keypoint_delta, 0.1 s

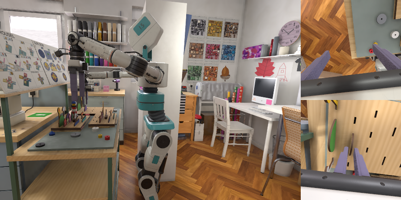R -603 312 1523, 0 100 0, 99 0 14, 17. L -338 127 778, 0 100 0, -17 0 99, 128. Base. Camera 416, 1 17 99, 100 -4 0

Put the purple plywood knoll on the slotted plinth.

R501500499499500500499500500 L500500500 B500500500
